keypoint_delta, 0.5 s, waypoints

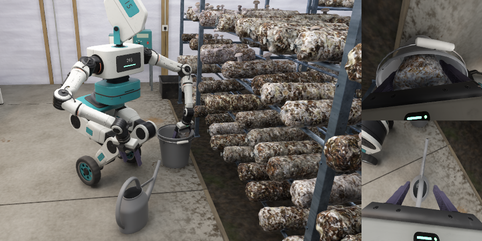R -238 814 1455, 17 93 34, 90 0 -44, 80. L 17 984 2111, -23 93 27, -76 0 -65, 121. Camera 1205, 1 37 93, 100 -2 0

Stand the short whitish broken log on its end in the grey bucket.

R500500500504500498496499502 L502406498
